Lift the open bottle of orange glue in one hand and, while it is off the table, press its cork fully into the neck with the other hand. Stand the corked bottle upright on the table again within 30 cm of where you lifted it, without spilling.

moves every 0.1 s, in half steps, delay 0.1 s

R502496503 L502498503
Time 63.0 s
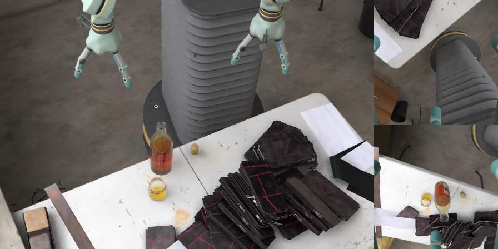C552 R458783522500600500595500530142t500418647i571541647m429541647e426715585 L565780534500600500405500470142t500582647i571459647m429459647e618730580

Le492488503
Le489470511
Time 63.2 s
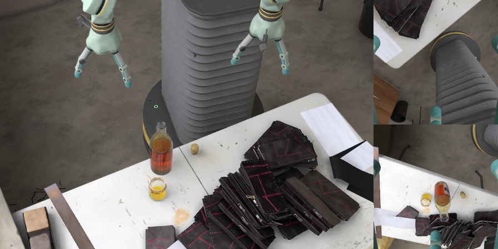C552 R458783522500600500595500530142t500418647i571541647m429541647e426715585 L565780534500600500405500470142t500582647i571459647m429459647e618730580

Le482452519
L501496504e476442524
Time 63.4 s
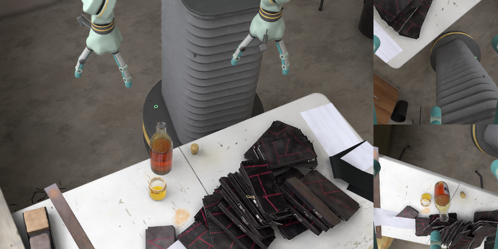C552 R458783522500600500595500530142t500418647i571541647m429541647e426715585 L565780534500600500405500470142t500582647i571459647m429459647e618728581

Le471440525
Le465440527
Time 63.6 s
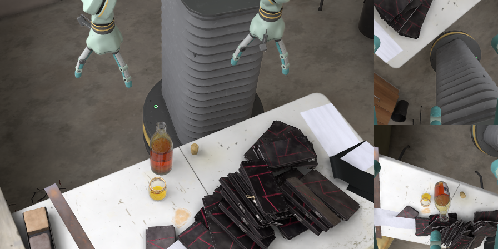C552 R458783522500600500595500530142t500418647i571541647m429541647e426715585 L565780534500600500405500470142t500582647i571459647m429459647e616723583

R500498503 Le460442526
Le454444528
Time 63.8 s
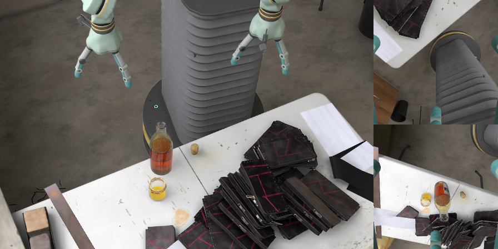C552 R458783522500600500595500530142t500418647i571541647m429541647e426715585 L565780534500600500405500470142t500582647i571459647m429459647e614718585

Le450446526
Le444450526
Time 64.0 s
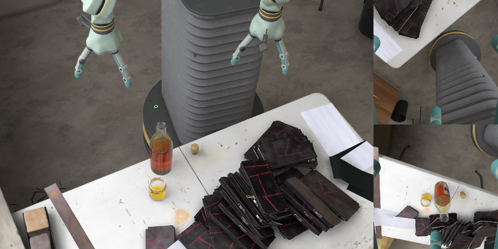C552 R458783522500600500595500530142t500418647i571541647m429541647e426715585 L565780534500600500405500470142t500582647i571459647m429459647e611713588

Le440454527
Rt500505500i496498500m504498500 L500500503498500501500t500495500i496503500m505503500e442464523
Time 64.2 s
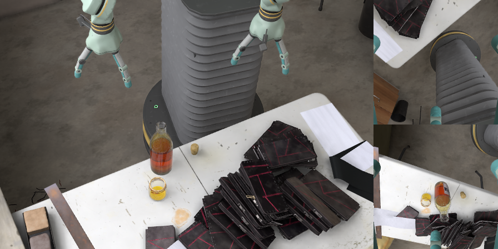C552 R458783522500600500595500530142t500418647i571541647m429541647e426715585 L565780534500600500405500470142t500582647i571459647m429459647e607708590

Rt500512500i490494500m510494500 L497506502495498504500t500488500i489506500m511506500
Ri490494500m510494500 L493518501491494507500t500488500i490506500m510506500
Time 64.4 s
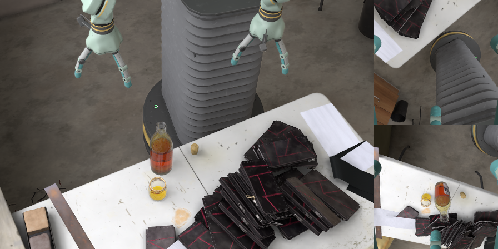C552 R457783522500600500595500530142t500421647i569540647m431540647e426715585 L565780534500600500405500470142t500579647i569461647m432461647e602705593

Rt500510499i491495499m509495499 L486536498485490514500t500490500i490505500m509505500e535516490
Rt500502501i497498501m503498501 L479552496480486520500t500494500i491505500m509506500e552526485
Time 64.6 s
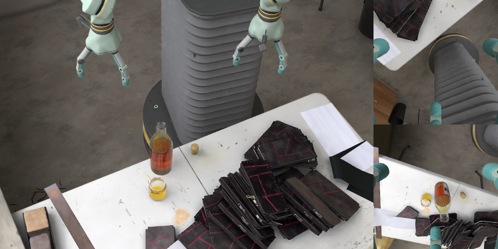C552 R457783522500600500595500530125t500429647i561535647m439535647e426715585 L564782534498600497405497469124t500570647i561465647m439465647e601703594

Rt500511502i482490502m518490502 L472566496475484527500t500495500i490506500m510506500
Rt500499500i499499500m501499500 L465574497473482531500t500495500i491506500m510506500
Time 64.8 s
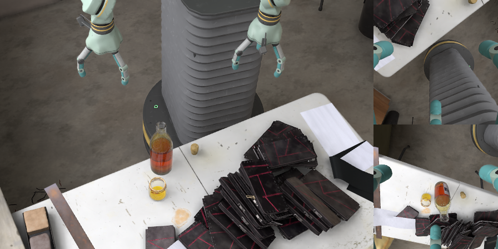C552 R458783522500600500595500530120t500432647i559534647m441534647e426715585 L562786533493599492407490465114t500566647i556468647m444468647e605705593

Rt500500499 L462576497471482535500t500494500i490506500m510505500
Rt500499499i500500499m500500499 L459578496473482536500t500493500i490506500m510505500
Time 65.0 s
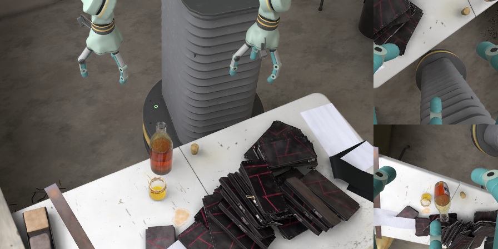C552 R458783522500600500595500530106t500435648i552530648m448530648e426715585 L559793532485597483410480462103t500563647i550471647m450471647e609707592

Rt500500499i504502499m496502499 L461578495475484540500t500492500i490505500m510506500
L462578497478484540500t500491500i490506500m510506500
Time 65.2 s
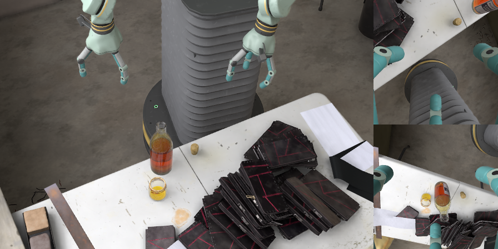C552 R458783522500600500595500530111t500434647i554531647m446531647e426715585 L555799531477594475415468459091t500559647i544475647m456474647e611708591

R502496503 L468566497481488535500t500491500i490506500m510506500
L473552498485490529500t500491500i490506500m511506500
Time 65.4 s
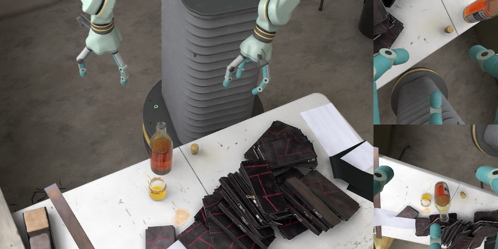C552 R458783522500600500595500530114t500434647i556532647m444532647e426715585 L552806530468589468421456458079t500554647i539478647m461478647e612711590

L476542501488492524500t500491500i494503500m505503500
L478538502490494523500t500489500i495503500m505503500e439504487
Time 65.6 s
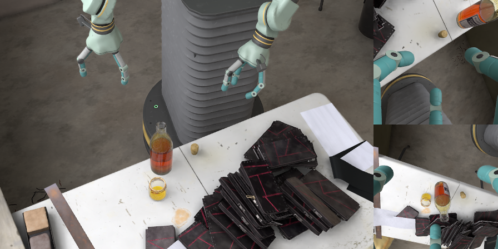C552 R458783522500600500595500530116t500434646i557533647m443533647e426715585 L550810530462585464425449458066t500548647i533481647m467481647e609711589

L481530502492494519500t500488500i496502500m503502500e459514483
L487524500491494515500t500497499i495503499m505503499e491524482
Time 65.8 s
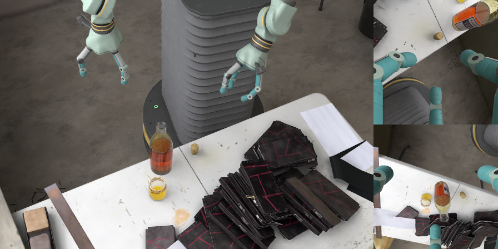C552 R458783522500600500595500530116t500434646i557533647m443533647e426715585 L548814530457582461429443458059t500542647i531482647m469482647e604711588

L493520498491494512500t500488497i482510494m518510494e514532479
L496522498492494509500t500497499i497502499m503502499e517534479
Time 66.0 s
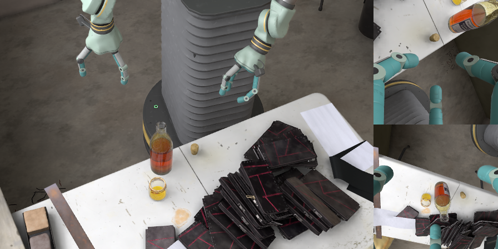C552 R457783522500600500595500530116t500434646i557533647m443533647e426715585 L546815530455579459432440458052t500538647i528484647m472484647e601712587

L496522498493494508500t500487497i488507495m512507495
L493520501495494509500t500501502i509495503m491495503
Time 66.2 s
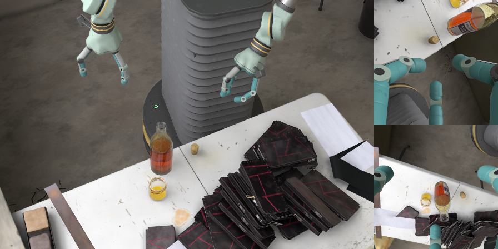C552 R458783522500600500595500530116t500434646i557533647m443533647e426715585 L546817529453577457435437458037t500533645i521488644m479488644e603714585

L491518502495496509500
L491518502495496509500
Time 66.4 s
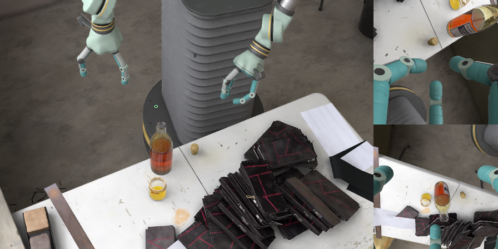C552 R458783522500600500595500530116t500434646i557533647m443533647e426715585 L545819529452575455437435458037t500530646i521488645m479488645e603717584

L484534499489492516500t500502500
L474556495484486525500e520594454
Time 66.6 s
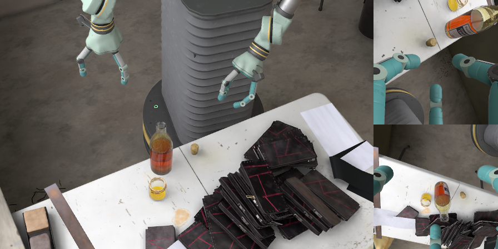C552 R458783522500600500595500530116t500434646i557533647m443533647e426715585 L544821529451573453439432459048t500533647i528484647m472484647e604719583

L464576495479482532500e534636443
L459584493477478533500e545668444
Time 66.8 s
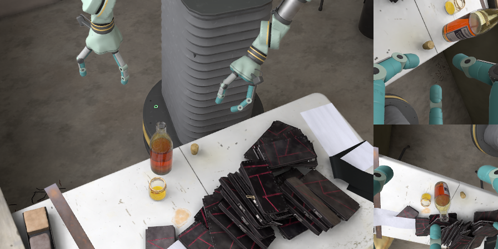C552 R458783522500600500595500530116t500434646i557533647m443533647e426715585 L542825528447567448446426460050t500533646i528484647m472484647e605724580

L459584493475474532500e548692455
L461582495475472530500e545712470
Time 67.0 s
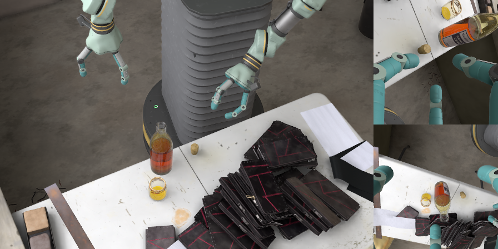C552 R458783522500600500595500530116t500434646i557533647m443533647e426715585 L538832527445559441455419461050t500533646i528484647m472484647e608736575

L464578495474468528500e537728489
L464576495472468526500e525732509
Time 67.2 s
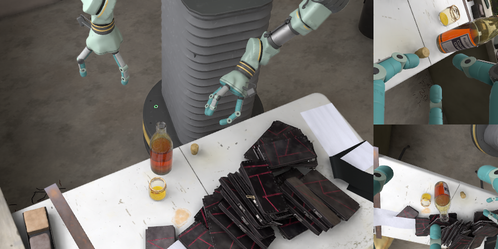C552 R458783522500600500595500530116t500434646i557533647m443533647e426715585 L534839526445550433466413464050t500533646i528484647m472484647e612753572

L468572495474466522500e503716523
L470566498475468520500
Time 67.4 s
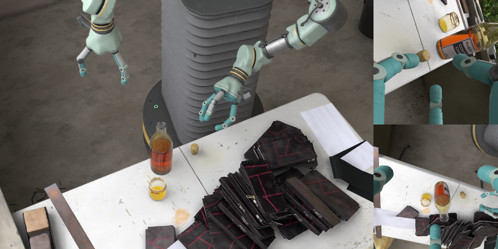C552 R458783522500600500595500530116t500434646i557533647m443533647e426715585 L531845525448540425475409468050t500533646i529484647m472484647e615771572

L476552498479474516500
L483538501484480512500
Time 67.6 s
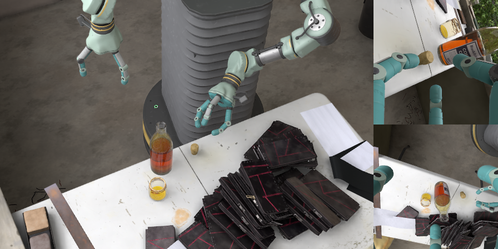C552 R458783522500600500595500530116t500434646i557533647m443533647e426715585 L529850524454533418483406472050t500533646i529484647m472484647e614787574

L488520501491488507500
hold
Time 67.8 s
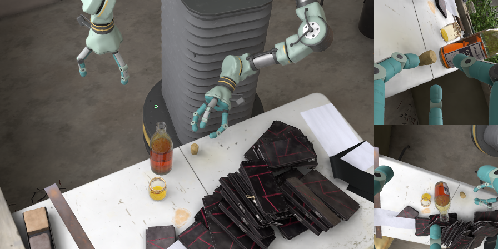C552 R458783522500600500595500530116t500434646i557533647m443533647e426715585 L528853524457528414487404475050t500533646i529484647m472484647e612797576

hold
hold
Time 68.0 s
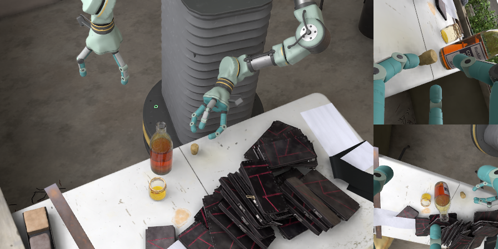C552 R458783522500600500595500530116t500434646i557533647m443533647e426715585 L527854524458526413488404476050t500533646i529484647m472484647e611800577

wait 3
R502494506 L501496504
hold
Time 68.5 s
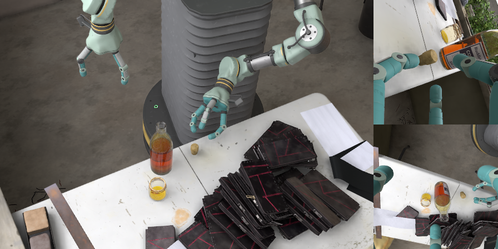C552 R458783522500600500595500530116t500434646i557533647m443533647e426715585 L527854524458526413488404476050t500533646i529484647m472484647e611800577

hold
L502496503
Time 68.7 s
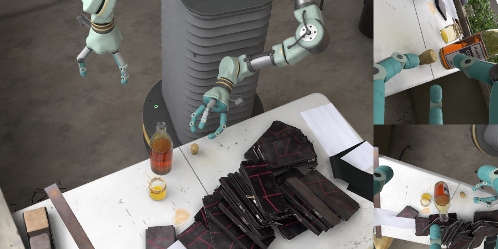C552 R458783522500600500595500530116t500434646i557533647m443533647e426715585 L527854524458526413488404476050t500533646i529484647m472484647e611800577

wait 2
R501498504
R502500509502500499500
R502506516505500494500
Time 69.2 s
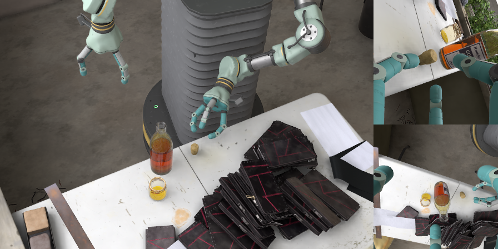C552 R458783522500600500595500530116t500434646i557533647m443533647e426715585 L527854524458526413488404476050t500533646i529484647m472484647e611800577

R505512526511500489500
R508518537515500483500e488514501
